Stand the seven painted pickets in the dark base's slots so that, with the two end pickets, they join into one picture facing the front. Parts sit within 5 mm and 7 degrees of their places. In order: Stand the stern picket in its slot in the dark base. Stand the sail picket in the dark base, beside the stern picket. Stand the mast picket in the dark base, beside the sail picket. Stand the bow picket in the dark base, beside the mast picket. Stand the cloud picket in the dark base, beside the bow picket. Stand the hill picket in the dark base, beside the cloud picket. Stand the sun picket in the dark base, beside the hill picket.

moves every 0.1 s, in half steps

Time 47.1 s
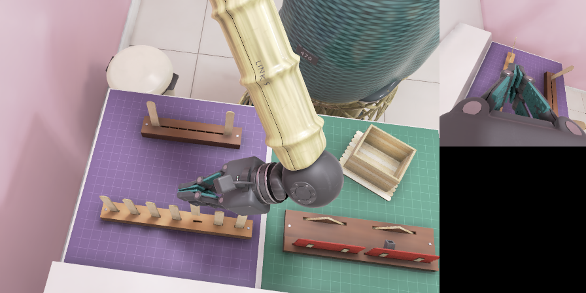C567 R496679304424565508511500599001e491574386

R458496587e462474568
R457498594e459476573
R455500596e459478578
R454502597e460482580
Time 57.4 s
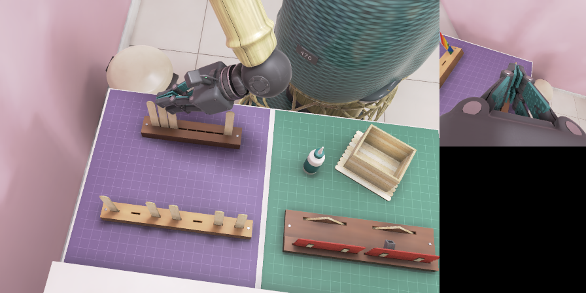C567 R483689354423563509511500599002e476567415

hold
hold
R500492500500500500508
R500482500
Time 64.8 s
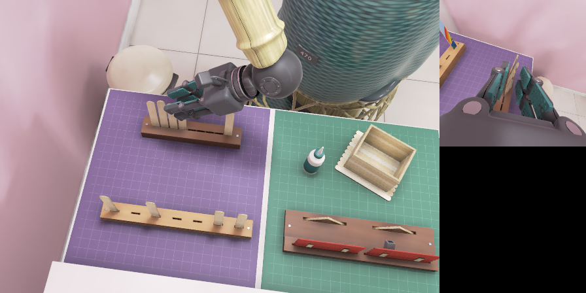C567 R488689354424564509511500599024e478566413

R502474499500500500521
R508456488
R515444473e513486518
R532462445e524496478
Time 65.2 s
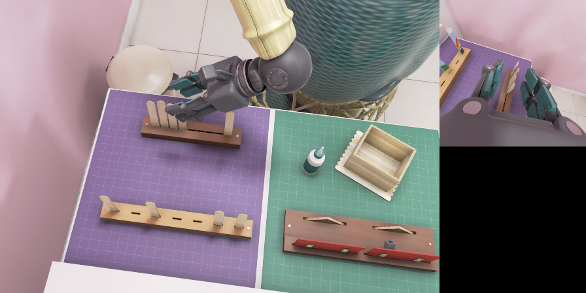C567 R491679349424564509511500599045e480563418

R547486416e539506434
R555500402e546514414
R555502404e547516416
R554500407e547520420
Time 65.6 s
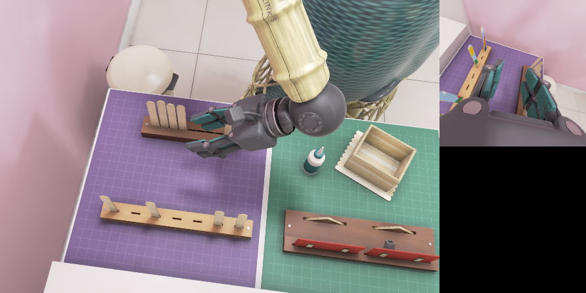C567 R501679331424564509512499599045e490566401

R555500404499498498500e546522425
R555502402e547526426
R554502405e548528428
R552508412e546532431
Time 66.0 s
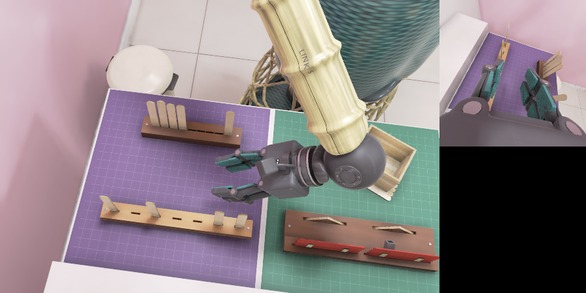C567 R514679307424565509511499599045e500572385

R545518421e542534435
R529536446e527532447
R512548476e513528461
R502542495
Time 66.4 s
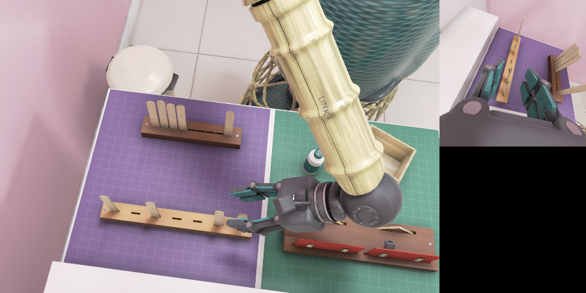C567 R520687297424565509511499599045e507579372

R500526500
R502512499
hold
hold
hold
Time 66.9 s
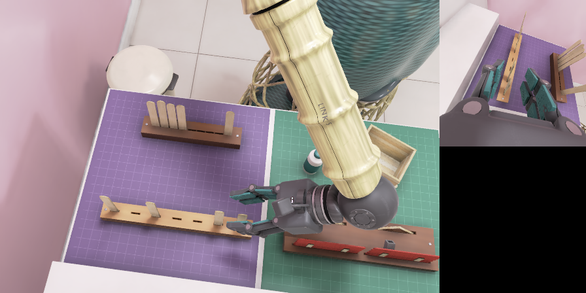C567 R520689297424565509511500599045e507580371

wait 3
R500500500500500500460
R500500500500500500460
R500500500500500500460
R500500500500500500467
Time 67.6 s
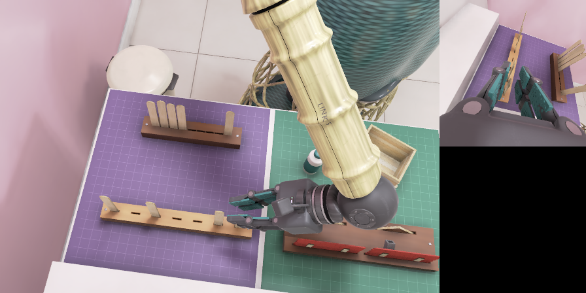C567 R520690297424565509511500599022e507580371

hold
hold
R501492502
R501482502
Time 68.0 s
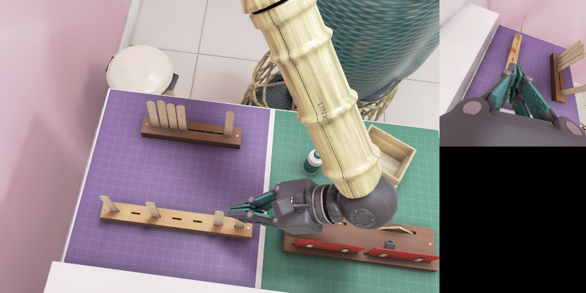C567 R520689297424565509511500599001e507580371

R499466503
R495450508e490478530
R484454530e475474542
R463476559e464472552
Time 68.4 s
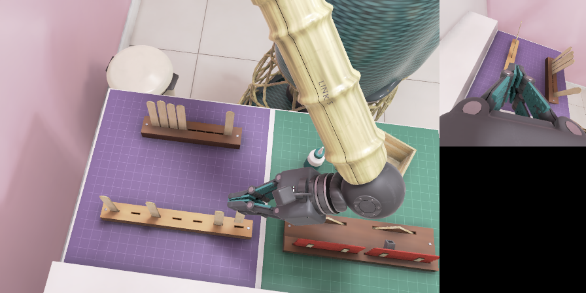C567 R518680300424565508511500599001e505575377

R451492579e457470561
R446500589e453472567
R444502594e450474571
R442504595e449478573
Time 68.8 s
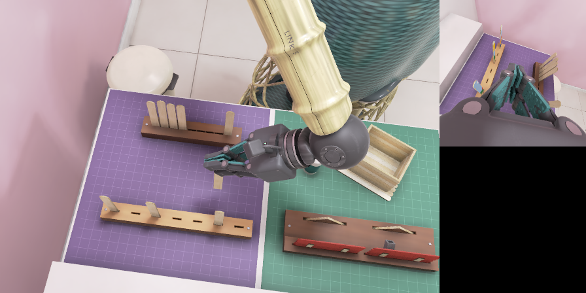C567 R506680319424565508510500599001e495569392

R444502594e451480574
R444502594e452482576
R453504591500502500500e459486571
R469508582e470490561
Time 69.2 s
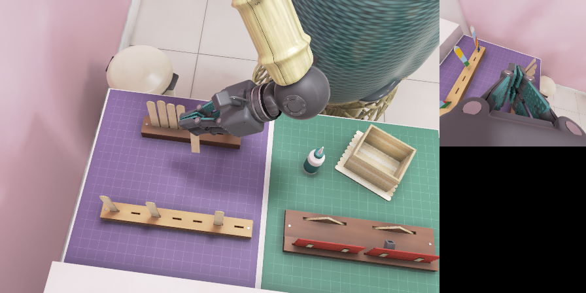C567 R495680340424565508510500599001e484565409

R483510568e482492543
R496510551e491494527
R502510533
R502510516
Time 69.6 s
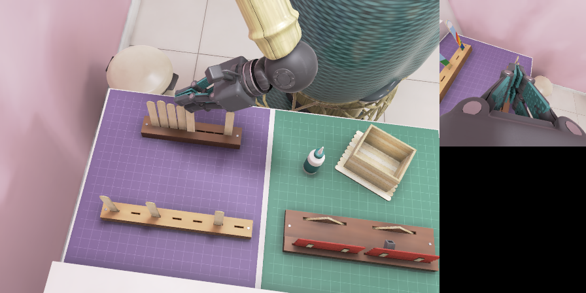C567 R493683352424565508511500599001e481563416

R502506506
R501502502
hold
hold
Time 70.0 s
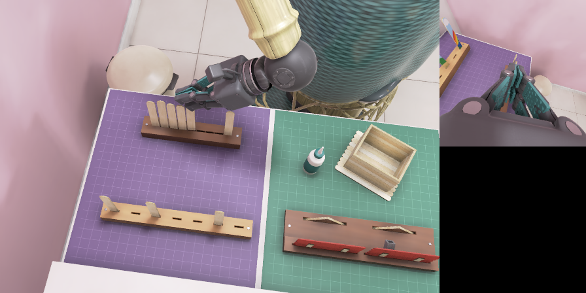C567 R493683353424565508511500599001e481563416

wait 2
R502502499
R503506501
R503510501
R500512500
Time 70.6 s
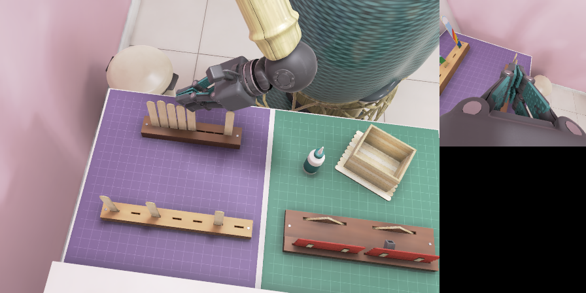C567 R493685353424565508511500599001e482564415

R500516500
R500520500
R500518500
R500514500e493508488
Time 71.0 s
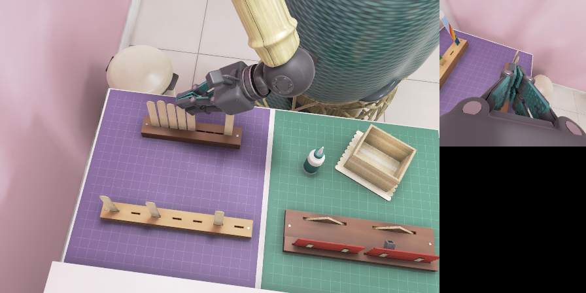C567 R493689353424565509511500599001e482565412

R502508499
hold
hold
hold
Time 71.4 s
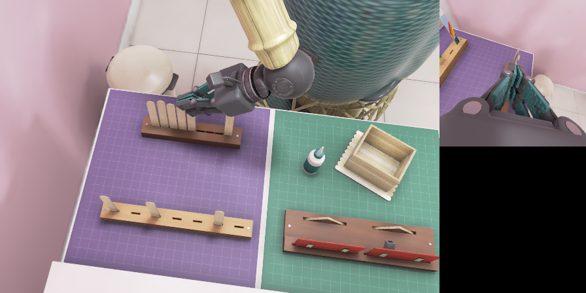C567 R493690353424565508511500599001e481566411

R500500500500500500510
hold
hold
R500500500
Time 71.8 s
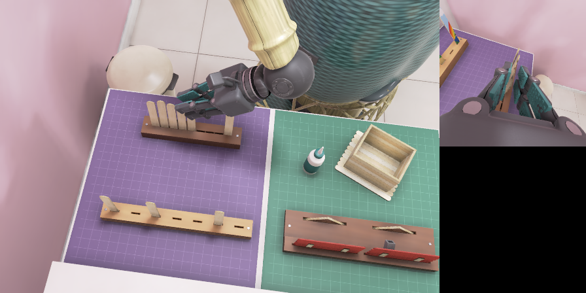C567 R493690353424565508511500599016e481566411

R500498500500500500507
R500488500
R499476498500500500522
R495456491
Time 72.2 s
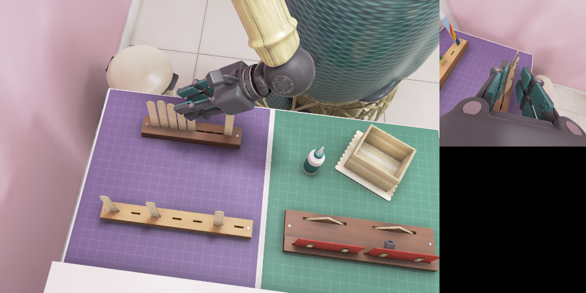C567 R493687353424565508511500599035e482564413

R483444479e492490540
R463460454e480506514
R442486428501500502500e478518483
R433500414e481524467
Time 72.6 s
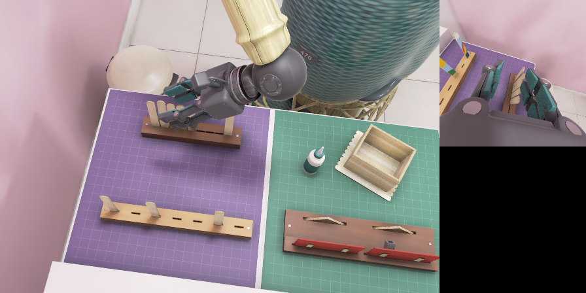C567 R485679343424565509511500599045e478565416

R433500414e484526463
R434498416500498504500e485526461
R433500414e484528459
R435502414e486530458
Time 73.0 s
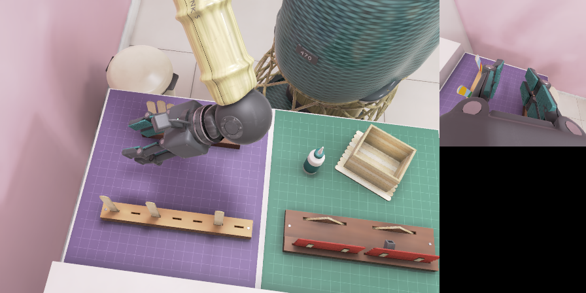C567 R472679327423564509511499599045e474571408

R434502416499500503500e488530457
R438508421e489532455
R446520431500498504500e489534455
R466536455e491532460
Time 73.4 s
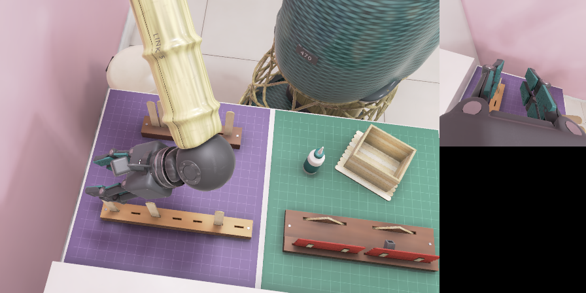C567 R458680309423563510512499599045e472578398

R486546480e492526469
R497540493
R499526498
R502512499
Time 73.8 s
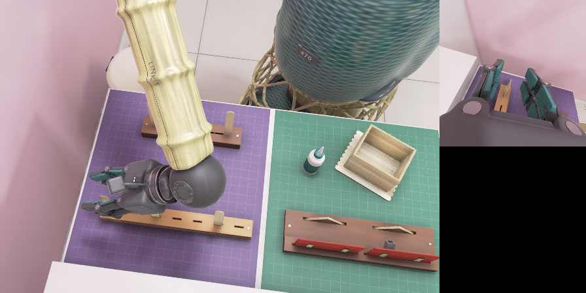C567 R454689305422562509511499599045e471582393

hold
hold
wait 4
R500500500500500500460
R500500500500500500460
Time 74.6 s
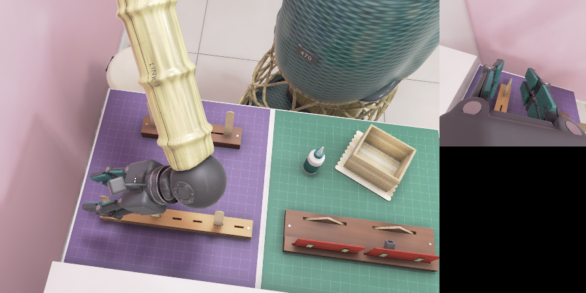C567 R454689305422562509511500599045e471583392

R500500500500500500460
R501500502500500500478
hold
hold
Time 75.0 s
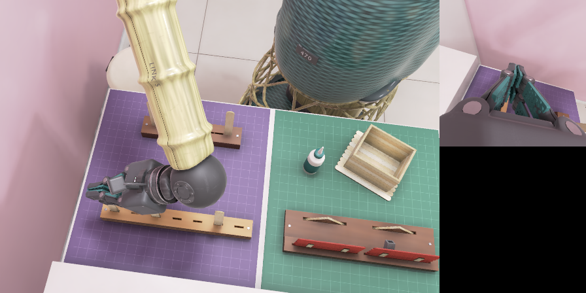C567 R454689305422562509511500599001e471583393

R500494500
R500484500
R503468501
R505452502e503482525
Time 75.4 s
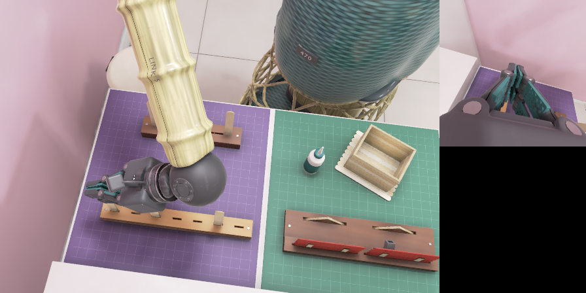C567 R454687305422562509511500599001e472581394

R518452514e504478528
R541472536e513474527
R561490554e520472524
R573498562e524472523
